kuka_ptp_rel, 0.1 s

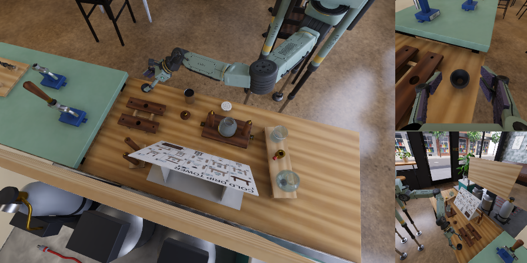R joints 20 94 103 89 133 43 -65, 547 -682 64, 29 -73 -62, -93 -37 0, 80. Torso joints 581. Base. Camera 1031 -218 843, -36 -15 -92, -32 95 -3

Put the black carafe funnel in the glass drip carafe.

PTP_REL {A1 0.26, A2 -0.51, A3 0.23, A4 -0.65, A5 0.37, A6 -0.35, A7 0.07}
